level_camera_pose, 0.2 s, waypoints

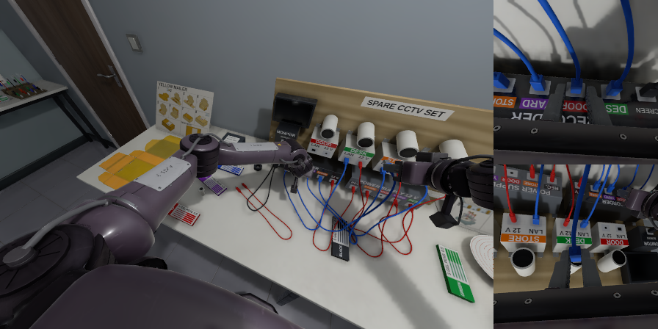R 398 336 309, 5 64 76, -100 0 7, 14. L 238 583 518, 26 77 58, -91 -1 42, 28. Base. Head 24 46. Camera 660, 0 72 69, 100 0 0
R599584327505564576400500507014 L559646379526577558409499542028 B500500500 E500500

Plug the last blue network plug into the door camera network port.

R599584327505564576400500507000 L558640377
